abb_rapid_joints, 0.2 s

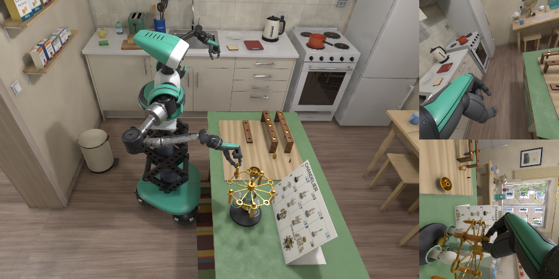R joints 104 122 -93 127 67 -40 -30, 396 -537 288, 41 -59 -70, 86 50 9, 1, tips 16 35 124, 17 58 125, 6 45 63, -10 43 56, -22 41 51. L joints 122 113 -78 134 88 -90 54, 327 405 380, 13 -23 -97, -87 -50 0, 16, tips 15 -25 124, 15 -69 126, 6 -43 74, -10 -40 66, -22 -39 59. Torso joints 290. Base. Camera 193 -1431 1278, 5 73 -68, 100 -3 4
T_ROB_R: MoveAbsJ [103.6,122.4,-93.0,127.4,66.5,-40.0,-29.5], vmax, fine, tool0;
T_ROB_R: g_MoveTo 1.2;
T_ROB_R: Set_thumb [16.2,35.4,124.2];
T_ROB_R: Set_index [16.5,57.9,125.5];
T_ROB_R: Set_middle [6.5,45.3,62.9];
T_ROB_R: Set_ring [-9.8,43.1,56.0];
T_ROB_R: Set_little [-21.6,41.5,50.6];
T_ROB_L: MoveAbsJ [121.6,113.4,-78.0,134.3,87.6,-90.0,54.2], vmax, fine, tool0;
T_ROB_L: g_MoveTo 15.9;
T_ROB_L: Set_thumb [15.5,-25.1,124.2];
T_ROB_L: Set_index [15.4,-69.0,125.7];
T_ROB_L: Set_middle [5.8,-43.1,74.4];
T_ROB_L: Set_ring [-10.0,-40.1,66.1];
T_ROB_L: Set_little [-21.6,-39.4,59.3];
Set_torso [289.6];
Set_base [0.0,0.0,0.0];

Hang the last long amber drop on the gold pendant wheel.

T_ROB_R: MoveAbsJ [102.5,122.8,-98.1,127.4,61.1,-35.2,-26.6], vmax, fine, tool0;
T_ROB_R: g_MoveTo 0.3;
T_ROB_R: Set_thumb [17.8,51.9,118.2];
T_ROB_R: Set_index [18.9,41.6,119.2];
T_ROB_R: Set_ring [-9.9,43.4,55.9];
T_ROB_R: Set_little [-21.1,41.2,50.8];
T_ROB_L: MoveAbsJ [121.5,113.4,-78.2,134.4,87.4,-89.8,54.2], vmax, fine, tool0;
T_ROB_L: g_MoveTo 16.2;
T_ROB_L: Set_thumb [15.2,-24.5,124.2];
T_ROB_L: Set_index [14.7,-68.9,125.2];
T_ROB_L: Set_middle [5.7,-43.2,74.6];
T_ROB_L: Set_ring [-10.1,-40.0,66.1];
T_ROB_L: Set_little [-21.5,-39.5,59.4];
